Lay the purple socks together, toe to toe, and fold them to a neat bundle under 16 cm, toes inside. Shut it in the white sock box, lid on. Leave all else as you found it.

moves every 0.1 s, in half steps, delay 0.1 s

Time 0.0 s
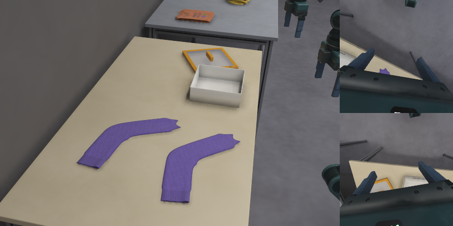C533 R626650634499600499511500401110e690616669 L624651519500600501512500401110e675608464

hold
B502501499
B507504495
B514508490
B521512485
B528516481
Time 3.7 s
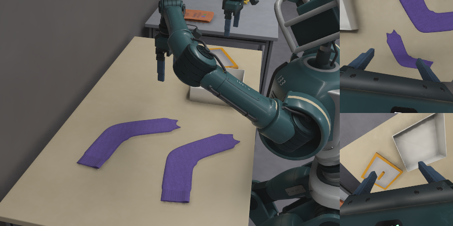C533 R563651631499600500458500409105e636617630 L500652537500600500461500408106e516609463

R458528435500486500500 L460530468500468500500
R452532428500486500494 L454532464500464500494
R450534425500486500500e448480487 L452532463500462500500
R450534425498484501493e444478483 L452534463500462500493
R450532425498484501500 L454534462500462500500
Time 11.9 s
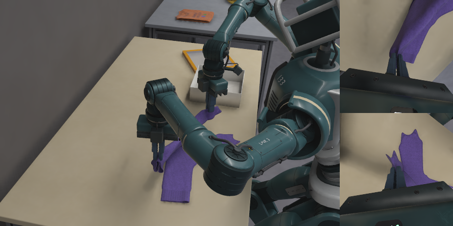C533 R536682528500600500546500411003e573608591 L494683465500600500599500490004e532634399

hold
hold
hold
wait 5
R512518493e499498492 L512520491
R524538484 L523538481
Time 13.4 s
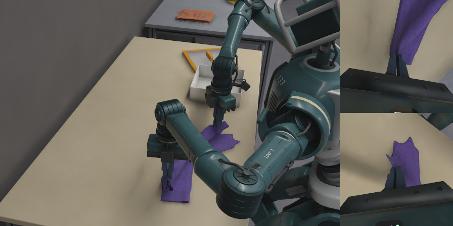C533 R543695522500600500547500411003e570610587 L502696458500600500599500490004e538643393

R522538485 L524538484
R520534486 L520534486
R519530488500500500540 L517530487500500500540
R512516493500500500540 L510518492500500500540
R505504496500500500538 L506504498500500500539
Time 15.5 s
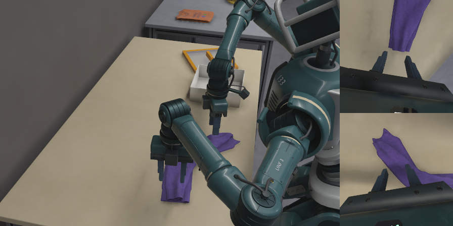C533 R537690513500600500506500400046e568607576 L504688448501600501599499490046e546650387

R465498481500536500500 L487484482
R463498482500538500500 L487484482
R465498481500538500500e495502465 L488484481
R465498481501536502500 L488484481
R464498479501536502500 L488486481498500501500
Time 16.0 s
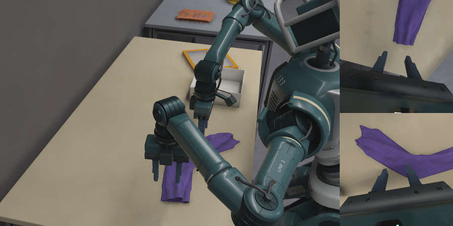C533 R529690508501600500475500403046e565608568 L501684443500600501599500490046e546651387

R465498481500536500500 L487486482
R463498482500536500500 L487484482
R465498481500536500500 L487484482
R470498483500532500500e487522483 L489488483
R478498487500524500500e488520490 L492490486
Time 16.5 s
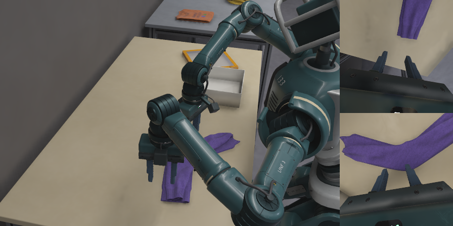C533 R519689502501600500441500419046e563611559 L497679438500600500599500490046e546651387

R484500491501516502500 L495492493
R492500495501510502500 L496496495
R495500498
hold
R500500500
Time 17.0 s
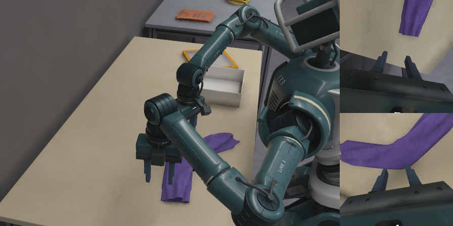C533 R515689501500600500433500426046e561614557 L496678436500600500599500490046e546650387

hold
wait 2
R502520499e492516507
R503540497e485534510
R503554497e482540509
R502556499e482542509
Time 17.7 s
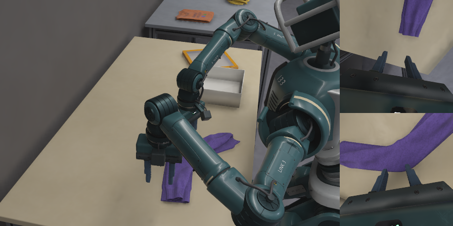C533 R516693500500600500433500426046e560617558 L496678436500600500599500490046e546651387

R502548499e486538508
R502538499e489532506
R500528500e492526507
R500522500e492526507
R500512500e495516504
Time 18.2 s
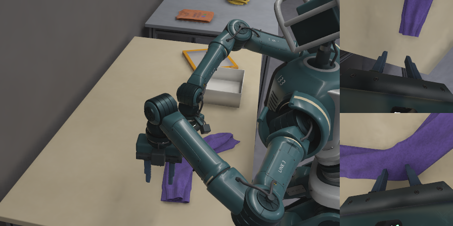C533 R516705500500600500433500426046e556627560 L496678436500600500599500490046e546651387

Re498506501 L500500500
hold
R500506500
R500506500500500500490
R500506500500500500490
R500506500500500500490
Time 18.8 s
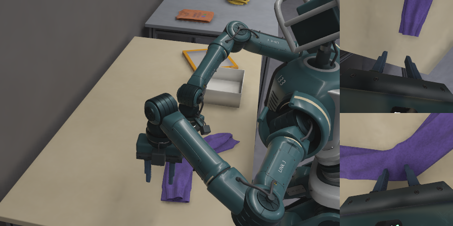C533 R516706500500600500433500426041e555629560 L496678436500600500599500490046e546651387

R500506500499498498490
R500506500499498498490
R501506502500500500490
R501506502500500500490
R500506500502498499492
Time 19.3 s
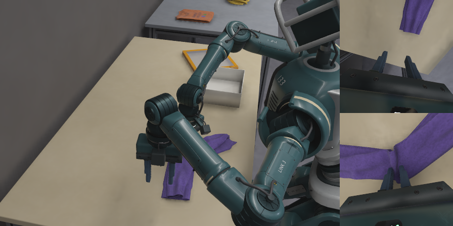C533 R516706500500600499433499426017e555629561 L496678436500600500599500490046e546651387

R500506500502498499494
hold
hold
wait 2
R500482500
R500454500
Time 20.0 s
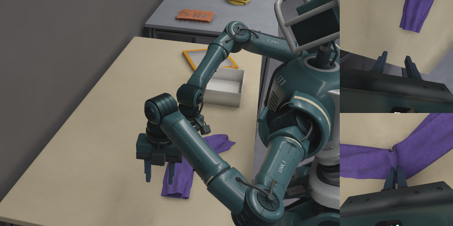C533 R516706500500600500434500425007e555629560 L496678436500600500599500490046e546651387

R499426503
R501410502500498500500
R501402504500496500500e519452506
R505400507500496500500e521450505
R506400511500494500500e522454507
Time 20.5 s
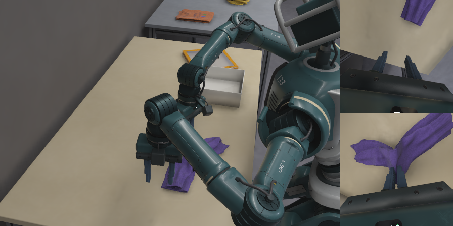C533 R516686501500600500435500424007e559620562 L496678436500600500599500490046e546651387

R507402512500494500500
R507404512500494500500
R508412510499494498500
R505432509500494500500
R505454507
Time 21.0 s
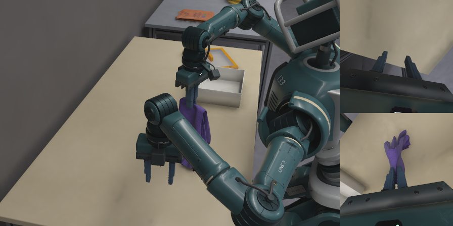C533 R518660503500600500439500420007e564609563 L496678436500600500599500490046e546651387

R503478503
R500494500
hold
hold
hold
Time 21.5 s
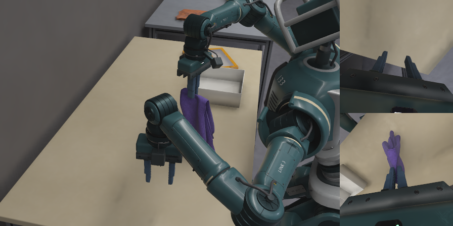C533 R519654504500600500441499420007e566607563 L496678436500600500599500490046e546651387

hold
hold
hold
hold
R510516515
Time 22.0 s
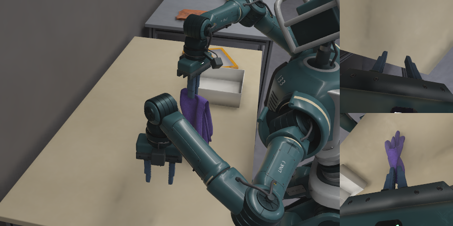C533 R519654504500600500441500420007e566607563 L496678436500600500599500490046e546651387

R522536530
R531550544
R535558549e510502565
R539562552e513504563
R539562552e513508562
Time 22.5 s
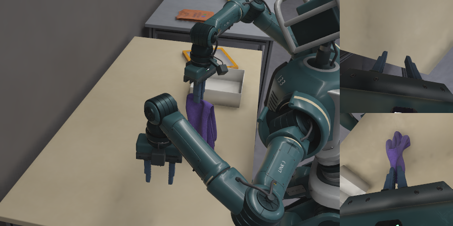C533 R525664512499600500441499420007e567607575 L496678436500600500599500490046e546651387

R538560550499500498500e513512557
R538560550
R537558548
R535552547
R534550545
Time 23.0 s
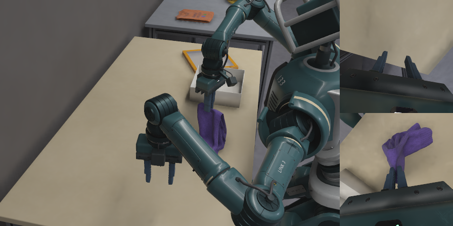C533 R535681526500600500440500420007e571611591 L496678436500600500599500490046e546651387

R533550543
R531548544
R531546544e518510536
R533546543e519510533
R533546541e519514533
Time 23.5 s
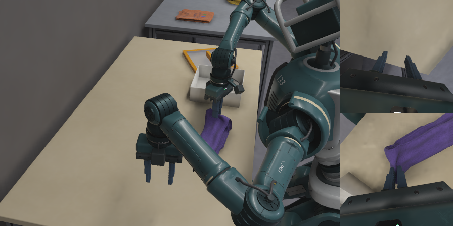C533 R544694538500600500440500420007e575615602 L496678436500600500599500490046e546651387

R526540535
R519528527500498500533
R509514514
R504504505
hold
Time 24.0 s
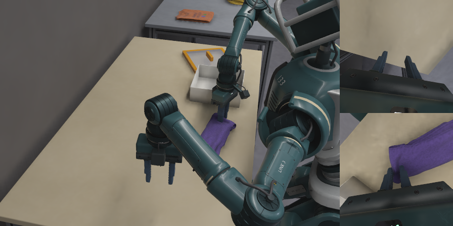C533 R550703546500600500441500419022e579618609 L496678436500600500599500490046e546651387

R500498500
hold
hold
R500474500
R499448498500500500508
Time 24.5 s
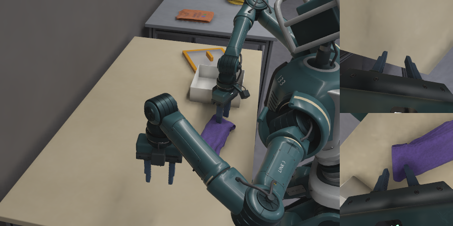C533 R550702546500600500441500419040e579618609 L496678436500600500599500490046e546651387

R494432483500492500500
R488430464500482500512
R485444444502472499500e479472455
R483462432500468500504
R482474430500468500500
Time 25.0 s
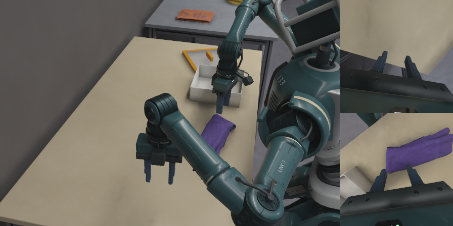C533 R548687539500600500451500413052e580611605 L496678436500600500599500490046e546651387

R482480436500470500500
R487486449500476500500
R491490465500482500500
R496494484
R499498496498498501503
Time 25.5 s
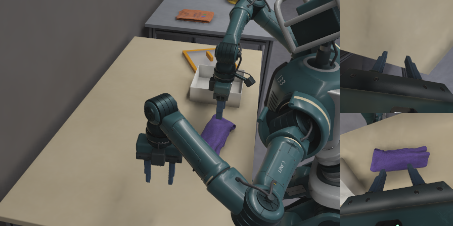C533 R544681524500600501475501403056e571611592 L496678436500600500599500490046e546651387

R500500500
hold
hold
R500500500500500500503
R500500500500500500503
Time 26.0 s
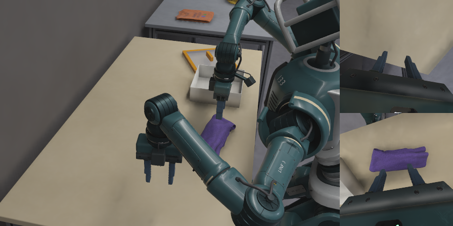C533 R544681523500600500475500403058e571611592 L496678436500600500599500490046e546651387

hold
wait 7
R497526503500508500500
R493554505500516500500e490512495
R493572505499516498500
R495574504500512500500
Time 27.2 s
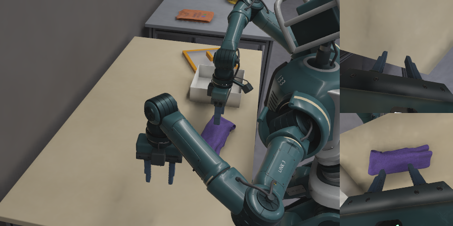C533 R543689524500600500468500405059e570613592 L496678436500600500599500490046e546651387

R498570501500508500500
R500558500
R500542500
R500530500500498500497
R502516499
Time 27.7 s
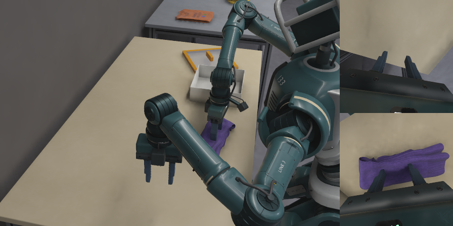C533 R543705525500600500464500407059e565620590 L496678436500600500599500490046e546651387

R500506500500500500500
hold
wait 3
R500506500500500500490
R500506500500500500490
R500506500500500500490
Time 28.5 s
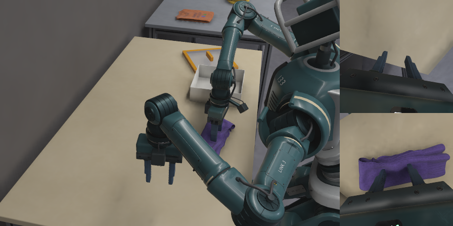C533 R543705524500600500464500407051e565621590 L496678436500600500599500490046e546651387

R501506502500498500490
R501506502500498500490
R500506500500500500490
R500506500500500500490
R500506500499498498490
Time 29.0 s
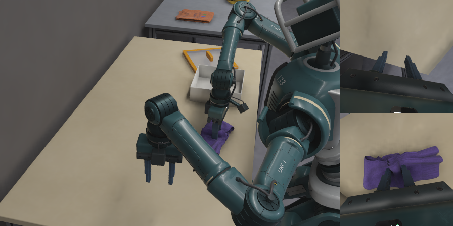C533 R543705524500600500465500406028e565621590 L496678436500600500599500490046e546651387

R501506502499498498490
R500506500500500500490
R502506499500500500493
R503508501500498500494
R501508502500498500495
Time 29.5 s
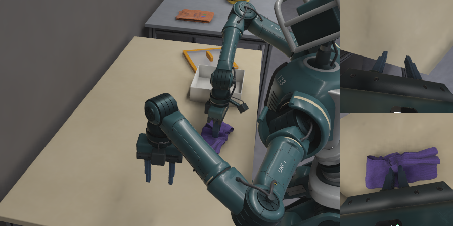C533 R543705524500600500465500406010e565621590 L496678436500600500599500490046e546651387

R500506500499500498495
hold
hold
hold
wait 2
R501484504
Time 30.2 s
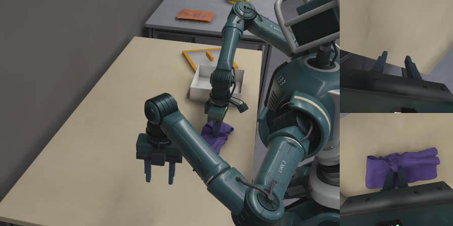C533 R543705524500600500466500406009e565621590 L496678436500600500599500490046e546651387

R501458508e517474511
R501430513e527460515
R501410513501502502500
R501400513
R501398515
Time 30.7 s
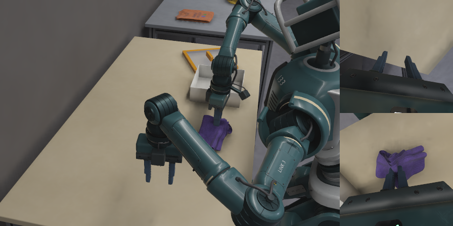C533 R543694526500600500465500406009e570614593 L496678436500600500599500490046e546651387

R501398519
R501402525498500501500e540468521
R504418545494500502500e548480542
R506436568490498502500e556498562
R507466587488494502500
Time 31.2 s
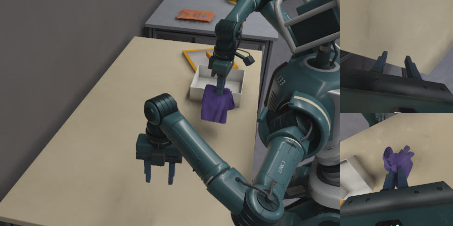C533 R543667531499600498465498406009e581606601 L496678436500600500599500490046e546651387

R507492593487494505500
R509506597485494506500
R509508597482494504500e577552578
R509510597482494504500e578550565
R509510597484494504500
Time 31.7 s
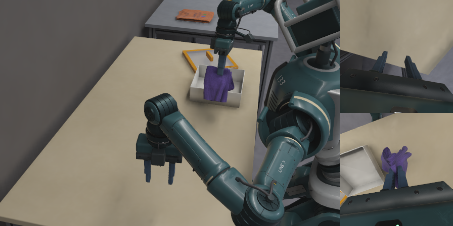C533 R546661558495598483470483406009e600616623 L496678436500600500599500490046e546651387

R509508597484494504500
R509508597484494504500
R508508589485494506500
R507506576489494504500
R504504556492496501500
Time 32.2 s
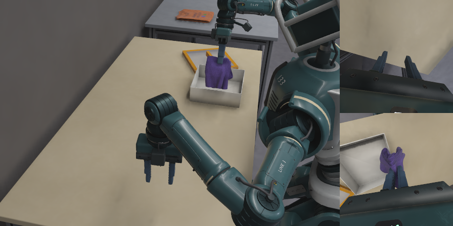C533 R549664584492594468477467408009e619630634 L496678436500600500599500490046e546651387

R503502535494498500500e516506503
R502502516
hold
hold
hold
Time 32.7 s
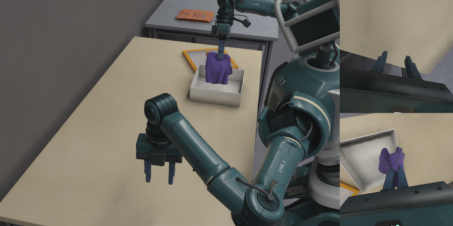C533 R550664593492593464479463410009e624633635 L496678436500600500599500490046e546651387

hold
hold
hold
hold
hold
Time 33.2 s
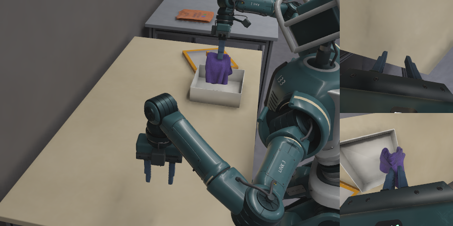C533 R549664593492593464479463410009e624632635 L496678436500600500599500490046e546651387

hold
hold
hold
R500500500498498501500
hold
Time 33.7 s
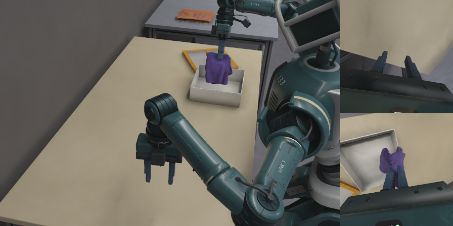C533 R549664593492593464479463410009e624632635 L496678436500600500599500490046e546651387

hold
hold
R500520500490500502500
R499542498479500506500
R502556499472500506500
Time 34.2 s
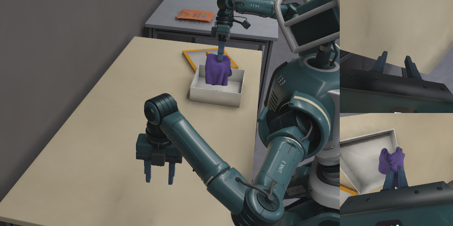C533 R549667593491591459480458412009e624634636 L496678436500600500599500490046e546651387

R502556499471500507500
R501556504472500506500
R502556510478500504500
R505550519488500502500
R506544528
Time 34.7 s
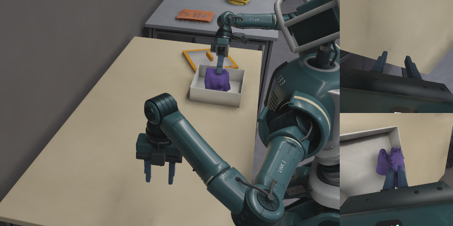C533 R550683595487579440482438423009e631644637 L496678436500600500599500490046e546651387

R509540535506500500500
R508540538512500498500
R507538536522500496500e502494499
R507534536529500493500
R508528531531500492500
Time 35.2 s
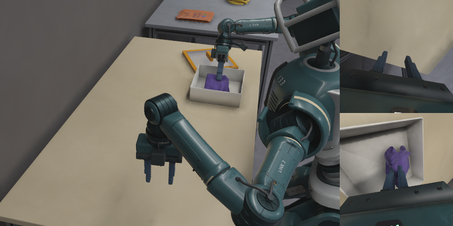C533 R552693604488585449481448417009e634646637 L496678436500600500599500490046e546651387

R507528529531500492500
R506524528532500494500
R504520522530500495523
R504512509518500496500
R499506498
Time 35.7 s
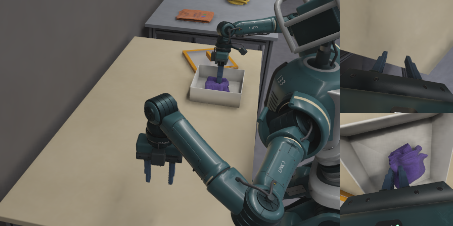C533 R553699611493596472479471407012e632645637 L496678436500600500599500490046e546651387

R498502494
hold
hold
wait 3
R501476502506500500503
R501450508512502498506
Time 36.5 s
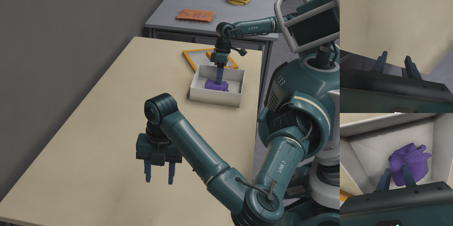C533 R553700610494597474478474406032e631644637 L496678436500600500599500490046e546651387

R498434524516510496500
R498434541519518495504e492470497
R499448554519524493500e497472497
R497464559517528494500
R496476563513530495500
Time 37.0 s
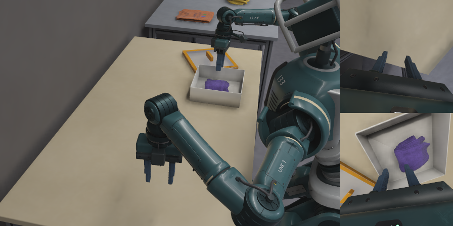C533 R553686616496599488469487406042e629638637 L496678436500600500599500490046e546650387

R495480566511532494503
R496486568509534495500
R496494568507534495500
R496502570506534498500
R495508570504534499500
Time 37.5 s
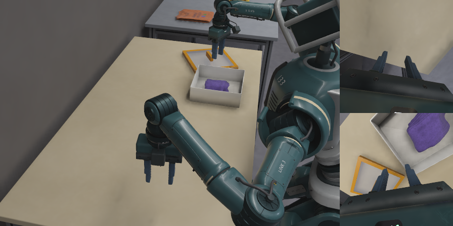C533 R552680634499600498442498418045e627637636 L496678436500600500599500490046e546651387

R493510571502534499500
R493510571500536500500
R495510572500536500500
R495510570502534499500e477492496
R495510570503534501500e473496497
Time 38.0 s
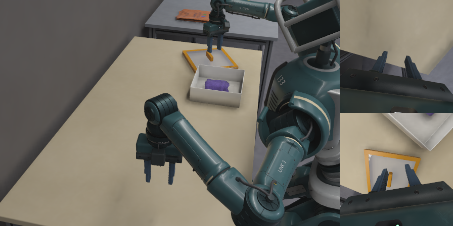C533 R551683655500600499417500444045e623637636 L496678436500600500599500490046e546651387

R495508570503534501500e469502497
R494510564500530500500e466504494
R495508555500526500500e465500492
R498506539502520499500
R498502524503512501500
